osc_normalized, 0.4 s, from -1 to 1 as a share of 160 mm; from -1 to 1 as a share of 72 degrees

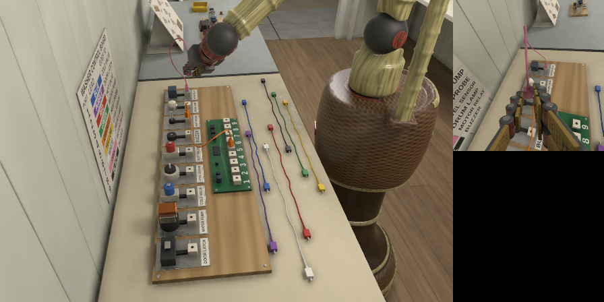R 632 143 269, 48 -61 -63, -84 -52 -13, 16. Base. Camera 344 1217 807, 13 -78 -62, -99 -15 -1

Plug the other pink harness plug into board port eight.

[-0.311, -0.111, -0.069, -0.126, -0.076, 0.292, 1.00, 0.000, 0.000, 0.000]
